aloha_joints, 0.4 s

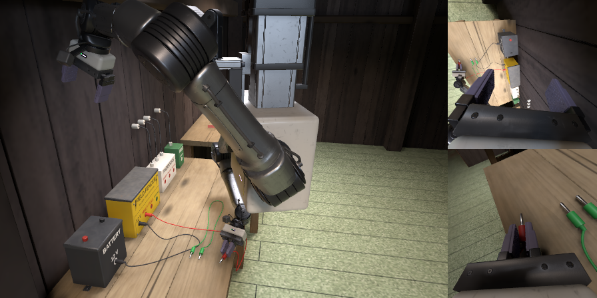R joints 8 53 -105 112 -84 -41 -76, 104 -133 29, 51 71 -49, 81 -58 0, 14. L joints 146 21 -110 91 125 -74 125, 486 31 735, 38 -18 -91, 79 -45 42, 94. Torso joints 558. Base. Camera 243 834 887, -12 -91 -39, -99 13 0
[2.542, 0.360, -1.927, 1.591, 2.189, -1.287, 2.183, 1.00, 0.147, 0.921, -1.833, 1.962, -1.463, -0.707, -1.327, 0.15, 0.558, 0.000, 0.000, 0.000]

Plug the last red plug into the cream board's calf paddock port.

[2.542, 0.360, -1.927, 1.592, 2.188, -1.287, 2.183, 1.00, 0.197, 1.179, -1.850, 2.202, -1.490, -0.680, -1.307, 0.00, 0.558, 0.000, 0.000, 0.000]
